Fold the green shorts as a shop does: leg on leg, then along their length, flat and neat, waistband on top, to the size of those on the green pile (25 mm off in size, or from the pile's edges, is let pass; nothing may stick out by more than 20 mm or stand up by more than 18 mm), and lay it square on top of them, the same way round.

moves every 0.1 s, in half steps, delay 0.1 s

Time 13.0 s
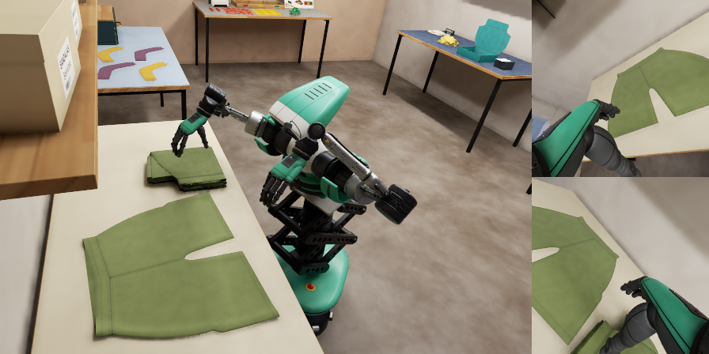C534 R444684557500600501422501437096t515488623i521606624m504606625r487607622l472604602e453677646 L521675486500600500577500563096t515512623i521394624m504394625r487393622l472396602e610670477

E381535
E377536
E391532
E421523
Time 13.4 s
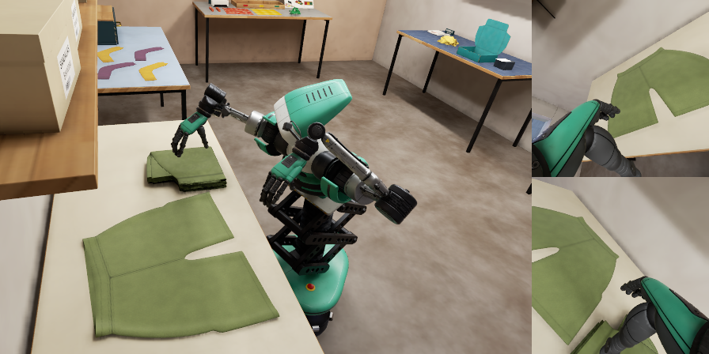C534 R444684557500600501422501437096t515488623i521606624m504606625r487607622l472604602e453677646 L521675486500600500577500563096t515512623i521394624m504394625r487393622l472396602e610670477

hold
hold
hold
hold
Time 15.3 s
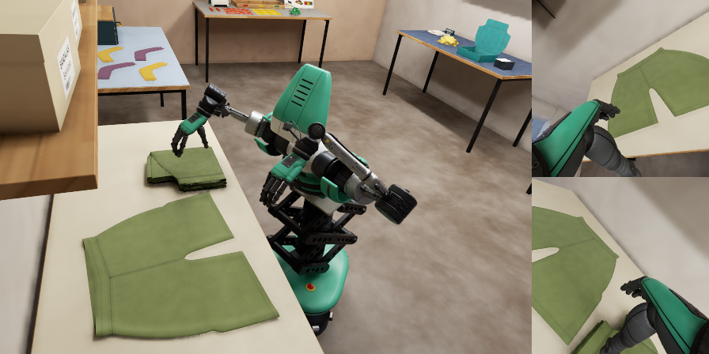C534 R444684557500600501422501437096t515488623i521606624m504606625r487607622l472604602e453677646 L521675486500600500577500563096t515512623i521394624m504394625r487393622l472396602e610670477

hold
hold
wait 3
R500502500 L500502500
Re503492506 Le507492501
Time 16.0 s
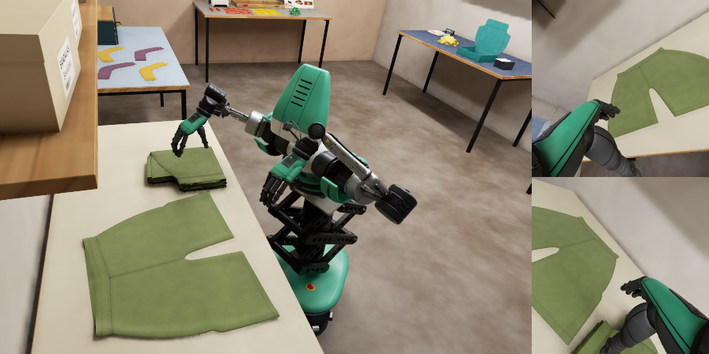C534 R444684557500600501422501437096t515488623i521606624m504606625r487607622l472604602e453677646 L521675486500600500577500563096t515512623i521394624m504394625r487393622l472396602e610670477

R500502500e506484511 Le511484503
Re509478514 L501498501e516478507
Re509478514 Le516478507
Re510474515 L499504499e519474507
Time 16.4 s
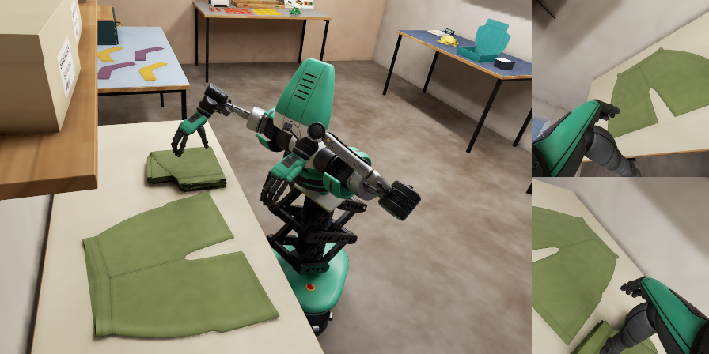C534 R444684557500600501422501437096t515488623i521606624m504606625r487607622l472604602e454674648 L522675486500600500577500563096t515512623i521394624m504394625r487393622l472396602e612667478

R499500499e512466517 Le520466508
Re512466517 Le520466508
Re512464517 Le520464508
Re513462515 Le519464510
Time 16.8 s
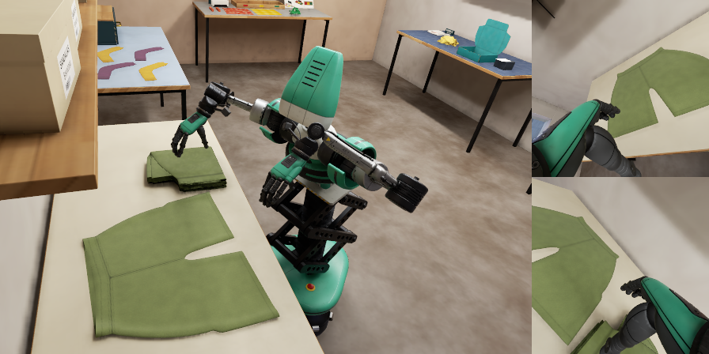C534 R444684557500600501422501437096t515488623i521606624m504606625r487607622l472604602e456667651 L521675486500600500578500563096t515512623i521394624m504394625r487393622l472396602e616660480

Re512466514 L499502499e516466507
R500502500e511468511 Le514466508
Re511464511 L500498500e514464508
R501500501e510466510 Le513466507
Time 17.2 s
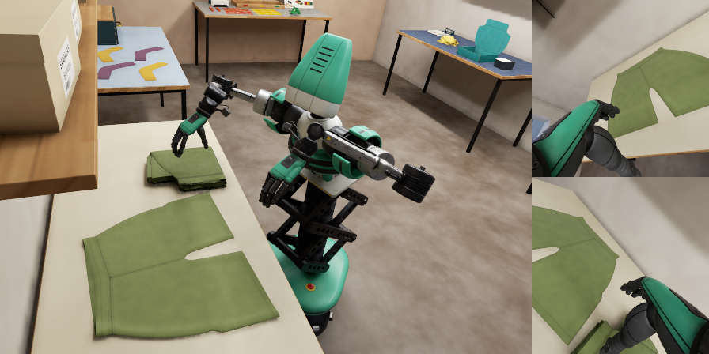C534 R444684557501600501422501437096t515488623i521606624m504606625r487607622l472604602e459659654 L521675486500600500578500563096t515512623i521394624m504394625r487393622l472396602e620652482

R501498501e509470508 Le510468507
Re507476507 L501498499e509474506
R500500500e504482504 Le506482503
R499496499e504484504
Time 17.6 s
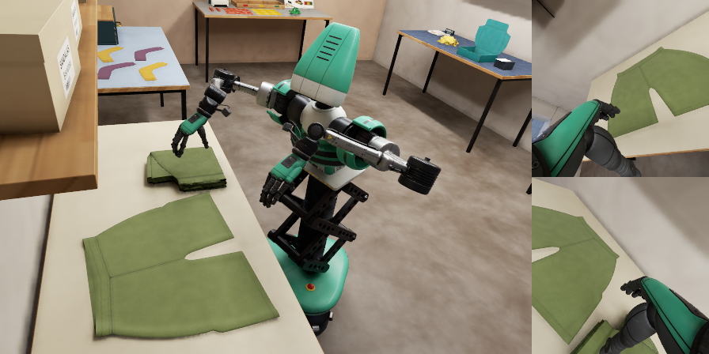C534 R444684557501600501422501437096t515488623i521606624m504606625r487607622l472604602e461653656 L521675486500600500578499563096t515512623i521394624m504394625r487393622l472396602e622646483

R500498500
hold
hold
hold
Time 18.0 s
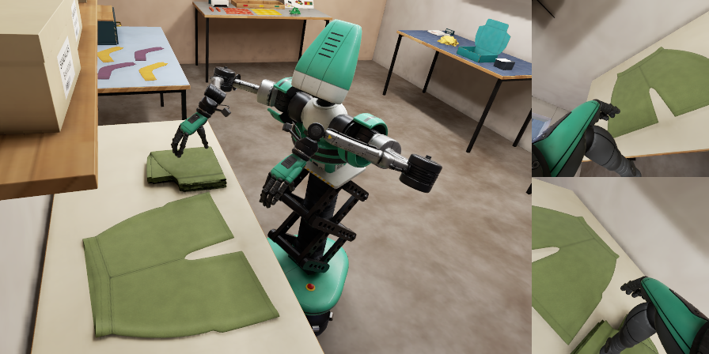C534 R444685557501600501422501437096t515488623i521606624m504606625r487607622l472604602e461651656 L521675486500600500578499563096t515512623i521394624m504394625r487393622l472396602e623644483

hold
E501497
E506479
E514449
E522421
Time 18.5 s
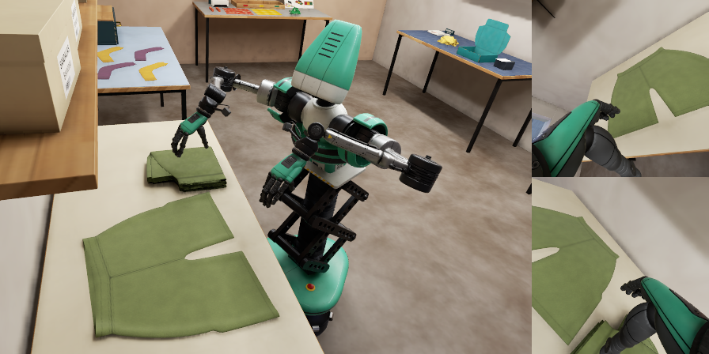C534 R444684557500600501422501437096t515488623i521606624m504606625r487607622l472604602e461651656 L521675486500600500578500563096t515512623i521394624m504394625r487393622l472396602e623644483

E525409
E522420
E514448
hold
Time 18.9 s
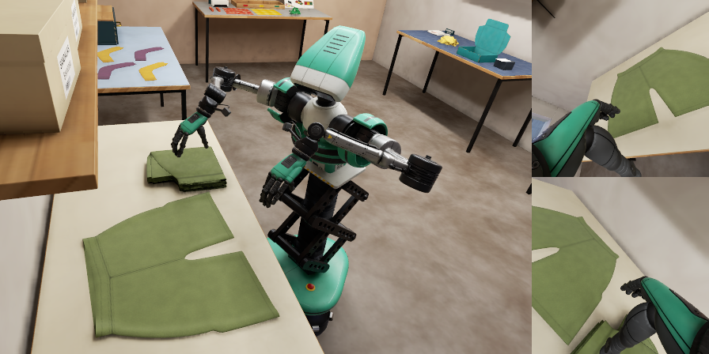C534 R444684557500600501422501437096t515488623i521606624m504606625r487607622l472604602e461651656 L521675486500600500578500563096t515512623i521394624m504394625r487393622l472396602e623644483

hold
hold
hold
hold
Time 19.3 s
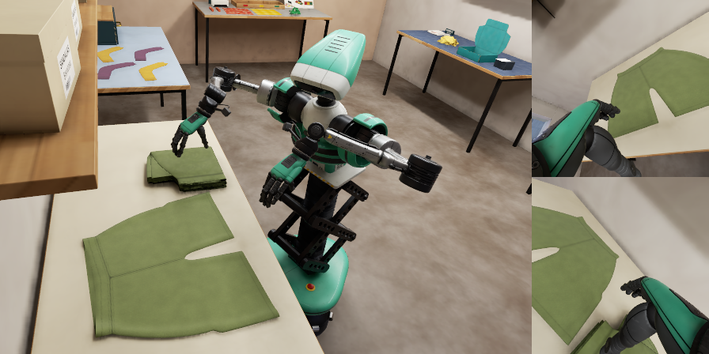C534 R444684557500600501422501437096t515488623i521606624m504606625r487607622l472604602e461651656 L521675486500600500578500563096t515512623i521394624m504394625r487393622l472396602e623644483

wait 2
B500503497
B500509492
B500515487
B501521482
B501526477
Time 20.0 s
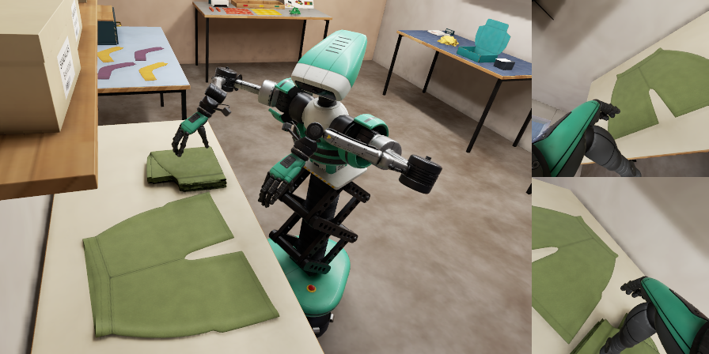C534 R445684557501600500421501439096t515488623i521606624m504606625r487607622l472604602e465651656 L521675485500600500579500561096t515512623i521394624m504394625r487393622l472396602e622644480

B502532473
B502537468
B502541464
B502545460
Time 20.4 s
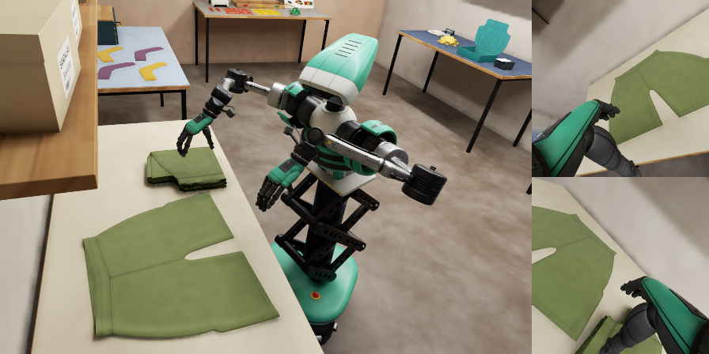C534 R449684557501600500416501445096t515488623i521606624m504606625r487607622l472604602e477651654 L519675479500600500584500555096t515512623i521394624m504394625r487393622l472396602e620644466

B503550456
B503554453
B504557450
B504559448
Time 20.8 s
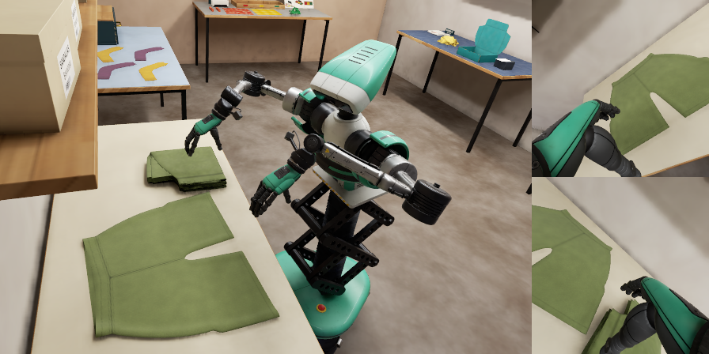C534 R457684557501600500410501457096t515488623i521606624m504606625r487607622l472604602e497651650 L516675471500600500590500543096t515512623i521394624m504394625r487393622l472396602e614644444

B504562446
B504564444
B505565443
B505566442
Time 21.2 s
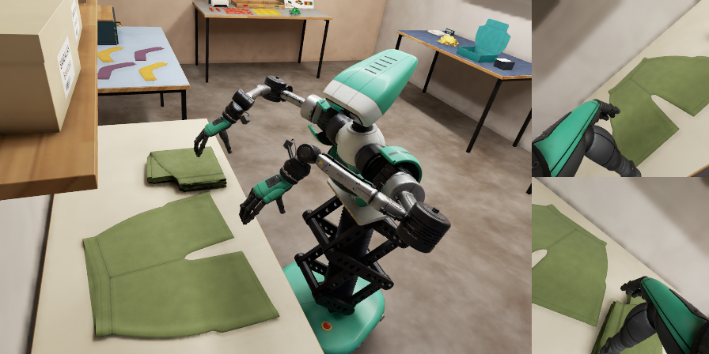C534 R466684555501600500404501472096t515488623i521606624m504606625r487607622l472604602e520651640 L510675460500600500596500528096t515512623i521394624m504394625r487393622l472396602e602644418

B505566442
B505566442
B505565443
B504563444
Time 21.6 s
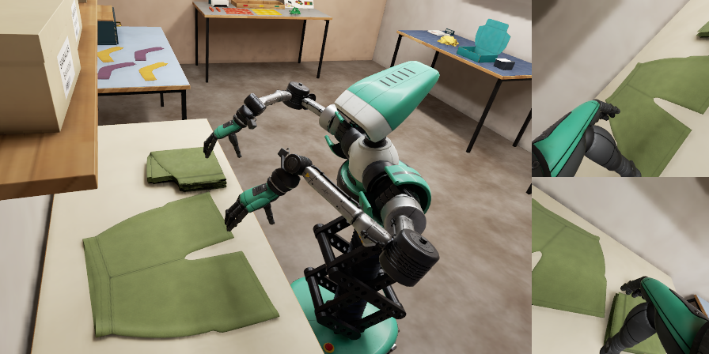C534 R473684552501600500401501487096t515488623i521606624m504606625r487607622l472604602e543651626 L502675451500600500599500513096t515512623i521394624m504394625r487393622l472396602e585644393

B504561446
B504559448
B503557451
B503553454
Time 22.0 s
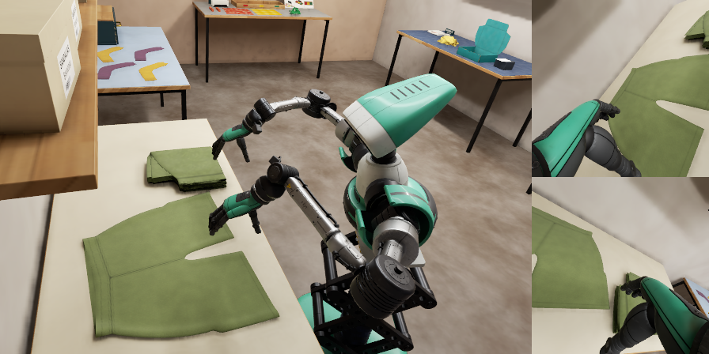C534 R481684547501600500400501504096t515488623i521606624m504606625r487607622l472604602e562651609 L493675443500600500600500496096t515512623i521394624m504394625r487393622l472396602e565644372

B503550457
B503546460
B502541464
B502535468
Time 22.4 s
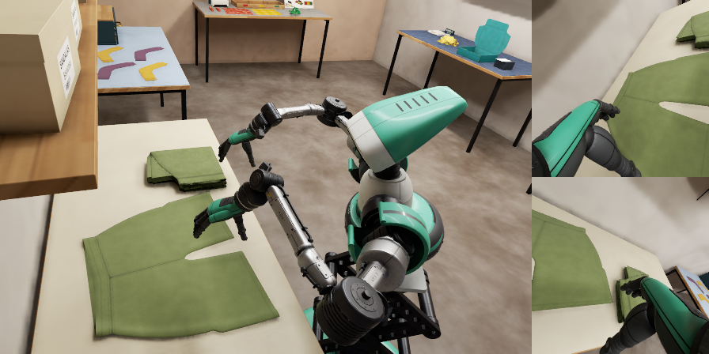C534 R488684542501600500402501519096t515488623i521606624m504606625r487607622l472604602e575651593 L483675437500600500598500481096t515512623i521394624m504394625r487393622l472396602e547644358

B501531473
B501526477
B500520482
B500514488
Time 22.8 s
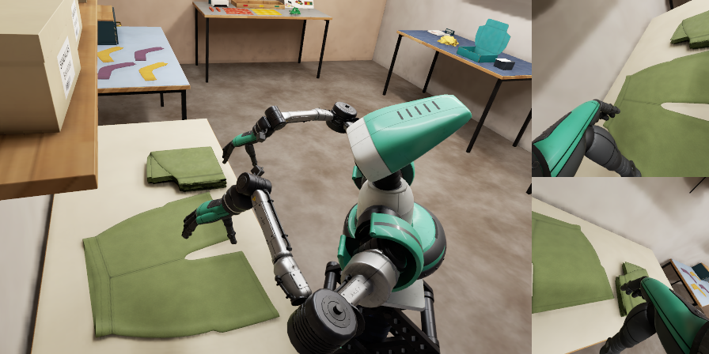C534 R491684539501600500404501527096t515488623i521606624m504606625r487607622l472604602e582651582 L478675435500600500596500473096t515512623i521394624m504394625r487393622l472396602e534644350

B500508493
hold
hold
hold
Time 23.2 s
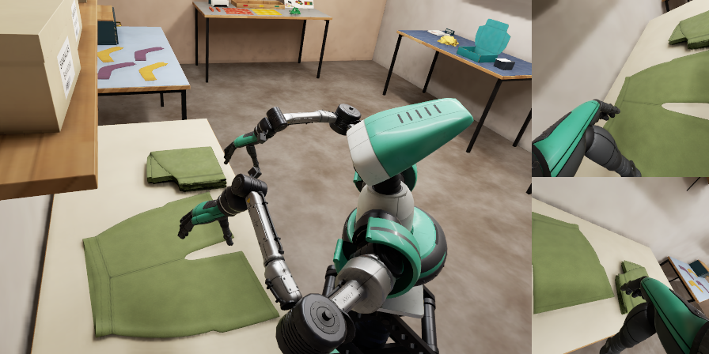C534 R492684538501600500405501530096t515488623i521606624m504606625r487607622l472604602e584651579 L476675434500600500596500470096t515512623i521394624m504394625r487393622l472396602e530644348

hold
hold
hold
Rr500497501
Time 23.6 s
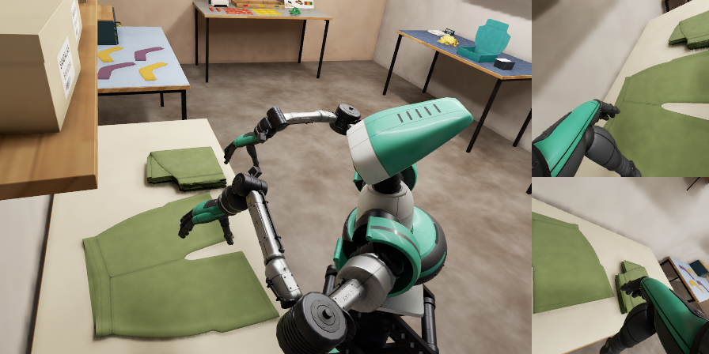C534 R492684538501600500404501530096t515488623i521606624m504606625r487607622l472604602e584651579 L476675434500600500596500471096t515512623i521394624m504394625r487393622l472396602e530644349

Ri501500500m501500500r500476499l501488505
Ri502500500m502500500r501442481l505457504
Rr502440455l507437481
Ri502500500r502461450l505449456
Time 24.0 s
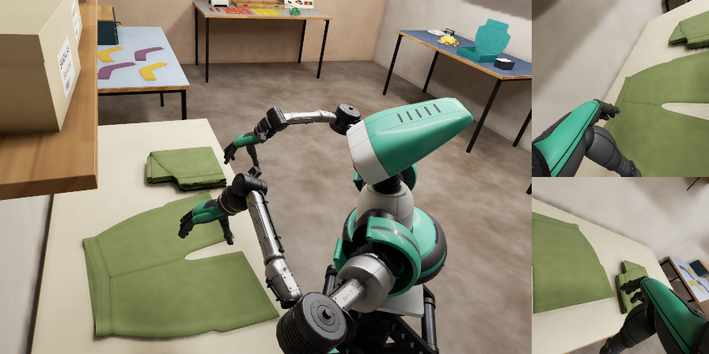C534 R492684538501600500404501530096t515488623i522605624m505606625r487578620l473588608e584651579 L476675434500600500596500471096t515512623i521394624m504394625r487393622l472396602e530644348

Rl503477458
Rr501499488
Rl500502493
Rr501500498l500501496
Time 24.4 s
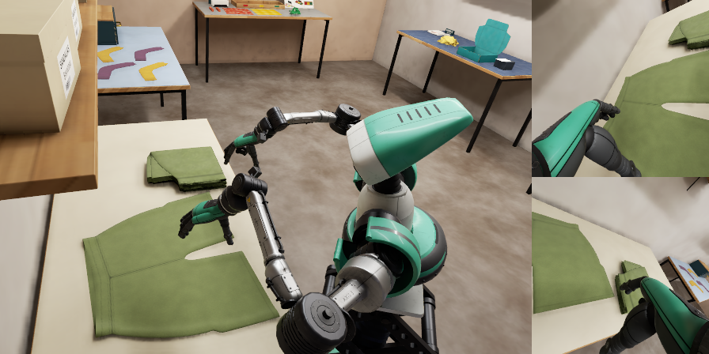C534 R492684538501600500404501530096t515488623i524605624m506606625r490540571l479538565e584651579 L476675434500600500596500471096t515512623i521394624m504394625r487393622l472396602e530644348

Rr500500496l500501496 Lr500504501
Li501500500m501500500r500524499l501512505
Li502500500m502500500r501558481l504543504
Li502500500r502560455l507563481
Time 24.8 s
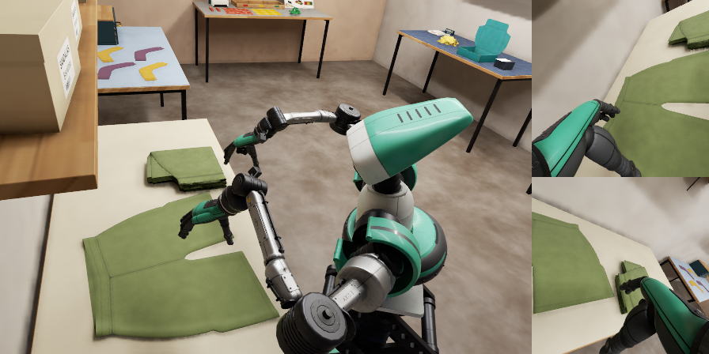C534 R492684538501600500404501530096t515488623i524605624m506606625r490540567l478539560e584651579 L476675434500600500596500471096t515512623i521394624m504394625r488401622l472398604e530644348

Lr503539449l506551456
Ll503523456
Li501500500r501501488
Lr500500497l500499494
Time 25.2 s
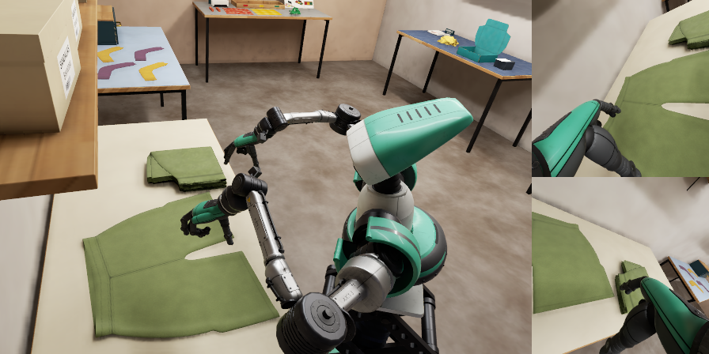C534 R492684538501600500404501530096t515488623i524605624m506606625r490540566l478540559e584651579 L476675434500600500596500471096t515512623i523394624m506394625r490460572l479463569e530644348

R502500496t500501500m500499500 L498500498t500499500m500501500r500499496l500499497
R500500480500498500500 L489502493500498500500
R501500466500494500500i500499500 L481506490500496500500i500501500r500500498
R502500456500492500500t500501500m500499500 L475508486500494500500t500499500m500501500
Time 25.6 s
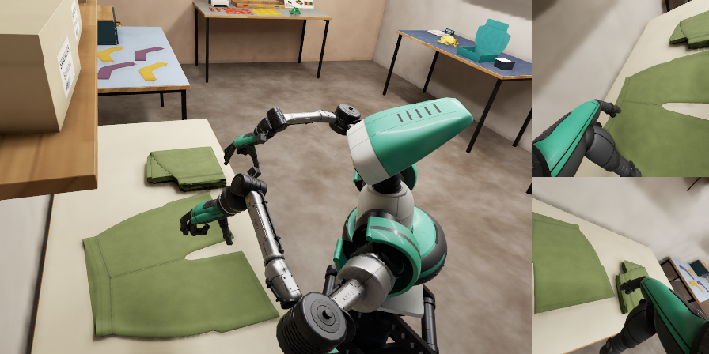C534 R492684536501600500404501529096t515488623i524605624m506606625r490540566l478540559e583651579 L475675434500600500596500471096t515511623i524395624m506394625r490460567l478461560e530644348

R502502452500494500500t500502501i500498501m500498500 L473510484500494500500t500499501i500502501m500502500
R502504450500494500500 L473510484500494500500
R503504446500492500500t500502501i500498501m500497500 L468510483500494500500t500498501i500503501m500503500
R505504439500490500500 L466512481500494502500
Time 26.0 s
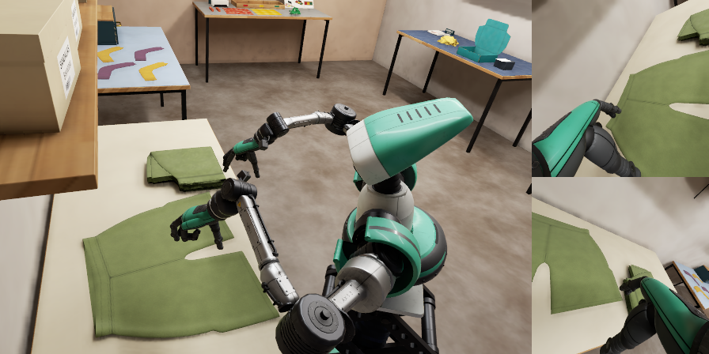C534 R492685526501600500403501524096t515490624i524604625m506604625r490540566l478540559e579650577 L469677431501600500597499475096t515510623i524396625m506396625r490460566l478461560e530645348

R505506437500490500500t500503500i500497500m500497500 L466514479500492502500t500497501i500503500m500503500
R504508435500490500500t500506501i500499500r500501499 L464514479500492500500t500493501i500501500r500500499l501500499
R506508433498490500500t500501500i500501500m500499500r500501500 L462516479500492500500t500499500i500499500m500501500
R506510429498490500500t500502500i500499500m500499500 L462518479500492500500t500497500i500502500m500502500
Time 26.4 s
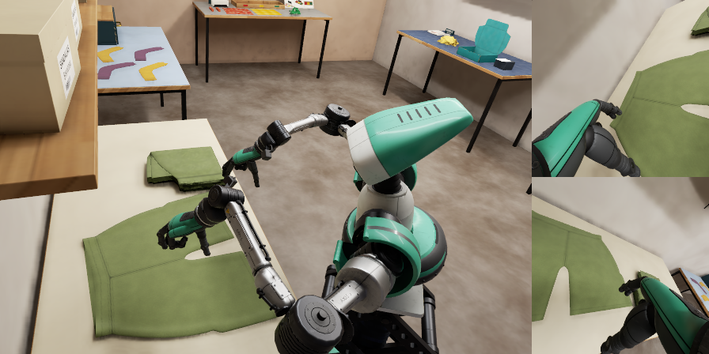C534 R493686513501600501401501517092t515494624i524600626m506601625r490540566l478540559e572650573 L462680427500600500598500480092t515507625i524400626m506399625r490460566l479461560e529647349

R506512427500488500500t500511501i500493501m500494500r500500498l501500499e464488475 L462520477500492500500t500489502i499509501m500508500r500499498l500500498
R508512427500488500500t500502500i500497500m501497500r500499500l500499500e464490473 L460522477500492502500t500498500i500502500m500503500r500500501l500500501
R510512427500488500500t500501499i500497499m501496500 L460522477500492502500t500500499i500501499r500500501l500500501
R512516425500488500500t500501500i500501500m500498500r500500501 L460522479500490502500t500493500i500502500m500504500r499500500l500500501
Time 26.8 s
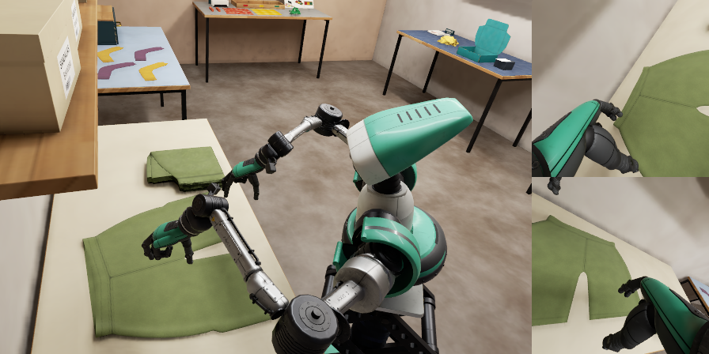C534 R494689497501600500400500509080t515501625i524597626m506597625r490540565l479539559e564648568 L453685422501600500599500486079t515499626i523405626m506405625r490460565l479461558e528648350

R512518425498488502500t500498500i500501500m500499500 L462524477500490500500t500501499i500501499m500503500r499500500
R512518427498488500500t500501500i500499500m500499500 L462524479500492500500t500498500i500501500
R514518427500488500500t500512500i500492500m500494500r500501498l501501499 L464526479500492500500t500489500i500507501m500506500r500500498l500500498e489500509
R514520427500488500500t500501500i500499500m500497500r499500500l501500500 L464526479500492502500t500499499i500503500m501502500r501500500l501500500e491498509
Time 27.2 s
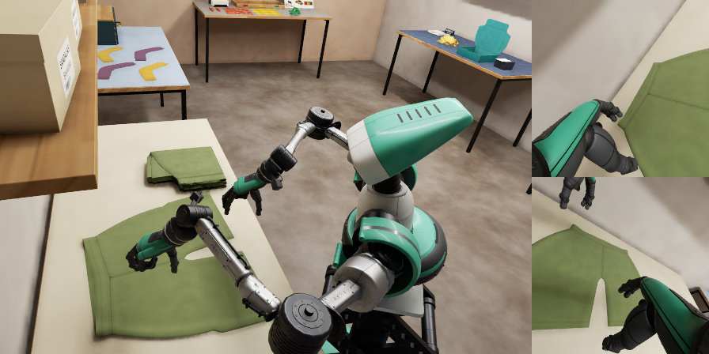C534 R497692481500600500400500500082t515499625i524597626m506595625r490540566l478539559e555649560 L444690417501600500600499493078t515499625i523405625m506407625r490460566l479461559e526649351

R516520428500488500500t500503500i500496500m500495500r500500501 L466526479500492502500t500494500i500504500m500504500
R518522432498488500500t500501500i500499500m500498500r500500501 L468528483500494500500t500504499i500497499m500501500l500500501
R518522434498486500500t500513499i499493500m500494499r500500498l500501499 L469530485498494500500t500500499i500503500m500502500
R521522436500486500500t500499499i500499499m500497500r500500499l500501500 L471530484498494502500t500496500i500502500m500503500
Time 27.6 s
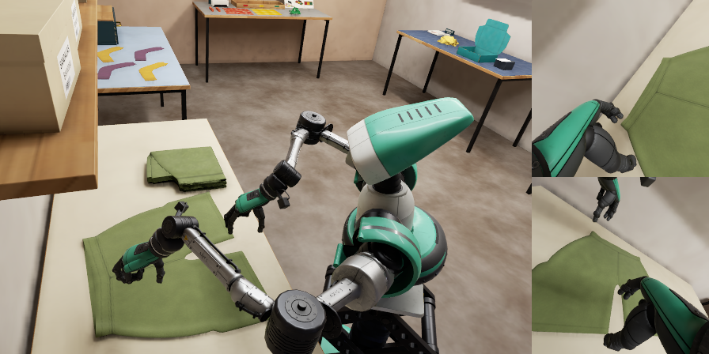C534 R500697466500600500400500491071t515505625i524592626m506590625r490540566l479539559e547649551 L437696413501600500600499498068t515493625i523409626m506411625r491460566l479461559e524649353

R521522438500488500500t500500499i500497499m500497500r500500501 L473530484500494502500t500499500i501500500m500501500
R521524440498490500500t500496500i500498500r500500501l500500501 L475528484500494500500i500503500m500502500
R521526442498490500500t500501500i500496500m500498500 L477530486500494500500t500493500m500503500r500500499l500500499
R519528446500488502500t500505500m500498500 L477530488500494502500t499500500i499500500m500501500r499500500l501500500
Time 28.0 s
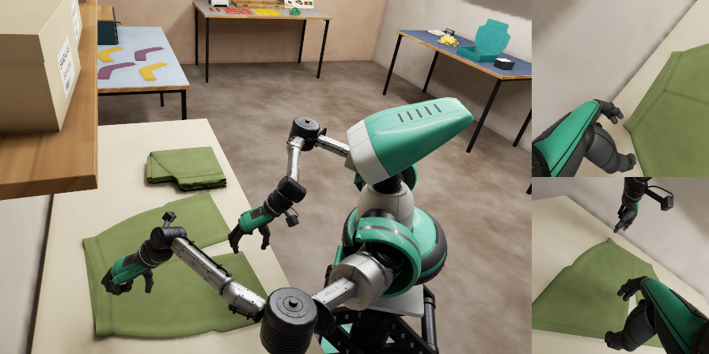C534 R504702452501600500402501481065t515507624i523588625m506586625r490540566l479540559e542651541 L431703410501600500600499503066t515492624i524411626m506413625r491460566l478461559e521651356

R520530448500488500500t500501500i500499500m500499500 L479530488t500499500i500503500m500502500
R520530450500490500500t500504500i500498500m500498500 L481530490500496500500t500496500m500503500
R520530452500492500500t500509500i500494500m500495500r500500497l500500498 L483530489500496500500t500501500i501499500m500501500
R518530456498492500500t500501500i500499500m500500501r500500501l501500500 L483530491500496502500t501500500i500502500m500501500
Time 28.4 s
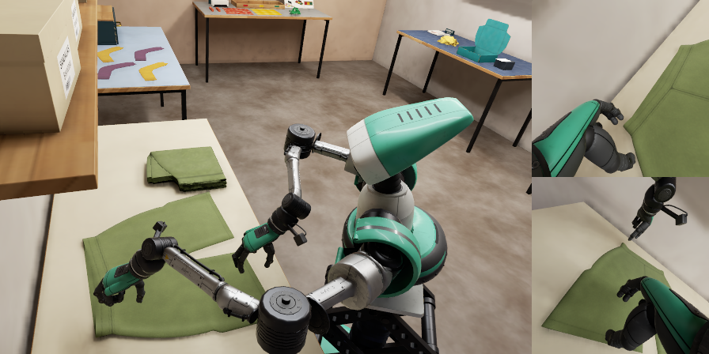C534 R508709440500600500404501473060t515510624i523585625m506585625r490540566l479539560e538654532 L426710407500600500600500506060t515490624i523415626m506415625r490460566l479461559e519653358

R519530460498490500500i500499500m500499500r500500501 L485530491500496500500t500495500i500504500m500503500l500500499
R517530462500492500500l500500501 L485528493500496500500t500501500i500499500m500501500l500500501e489502513
R517528466500492500500t500499500i500498500m500498500 L487526493t500499500i500503500m500502500
R515526469500492500500m500499500e496534476 L489524493500498502500l500500501
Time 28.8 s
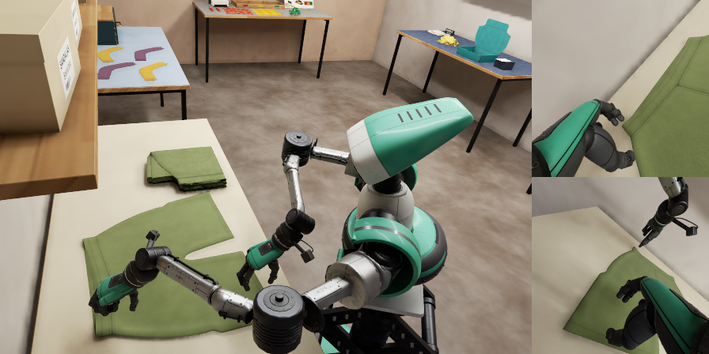C534 R511715432500600500405500468056t515512624i523583625m506583625r490540566l479539559e536657525 L423715405501600500600499509055t515487625i524417626m506418625r490460566l479461559e517654360

R516524471500494502500t500502500i500499500e496550480 L491524493
R514524475498494502500t500501500e500554482 L494522497500498500500t500496500i500500499m500502500l500500499
R512522479t500501500i500499500m500499500e503550486 L494520497t499500500i500501500m500501500l501500500
R512518481500496500500t500505500i500497500m500497500r500500499l501500499e503538486 L494514499t499500500
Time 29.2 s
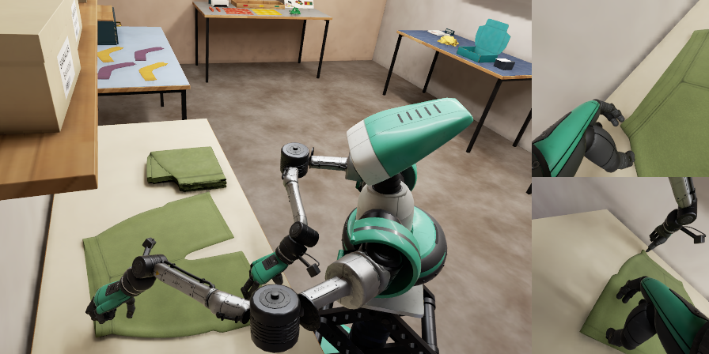C534 R515721425500600500407500463054t515512624i523581625m506581625r490540566l478539560e535666520 L420721404500600500599500510054t515487624i524418626m506419625r490460566l478461560e516656362

R513516483500496500500t500501500i500499500m500499500r500500499l501500500e503528486 L496516496500498500500t500501500
R505508492r499500500e501514494 Li500501500
R502502498r500500501 L500500500
hold
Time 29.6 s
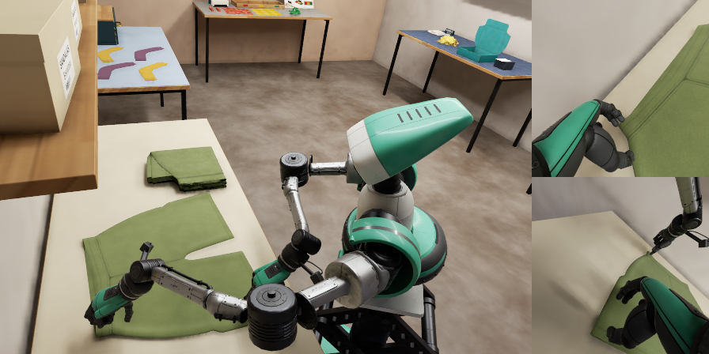C534 R517724422500600500408500460050t515515624i523580625m506580625r490540566l479539559e536672517 L419725403500600500599500511052t515487625i524419626m506420625r490460566l479461560e515657363

hold
hold
R500504500e502510500 L500504500
R498508500e504520500 L502508500
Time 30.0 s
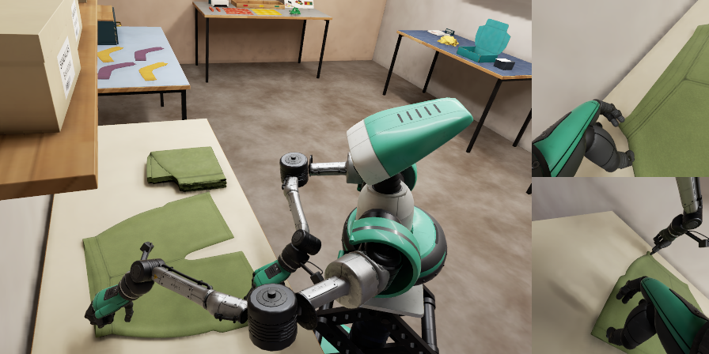C534 R517725422500600500408500460051t515514624i523580625m506580625r490540566l479539560e536672517 L419725404500600500599500512052t515487625i524420625m506420625r490460566l479461560e515657363

R498512498e506526499 L502512502
R498514498e506526499 L502514502
R498518498e506526499 L502518500
R498518498e506526499 L502520500
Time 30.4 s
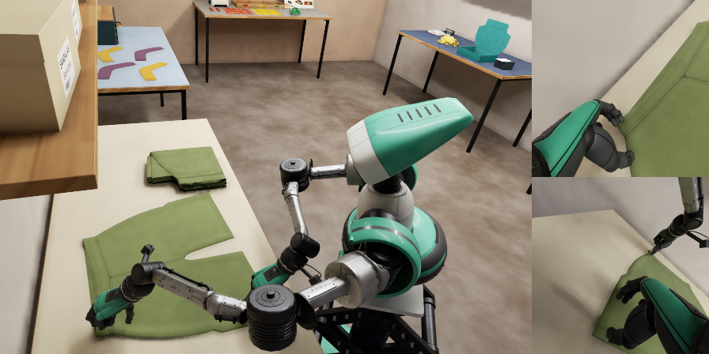C534 R517728421500600500408500460051t515514624i523580625m506580625r490540566l479539560e537677517 L419728404500600500599500512052t515487625i524420625m506420625r490460566l479461560e515658363

R498516498e508526499 L500516500
R498516498e508524499 L502514502
R498514500e506516499 L502512502
R500510500 L502512502
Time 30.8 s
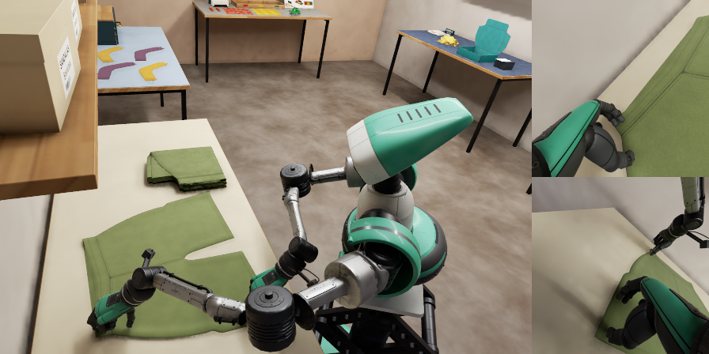C534 R516732421500600500408500460051t515514624i523580625m506580625r490540566l479539560e538683517 L420731404500600500599500512052t515487625i524420625m506420625r490460566l479461560e515659363

R500504500 L500506500
hold
hold
R502500500
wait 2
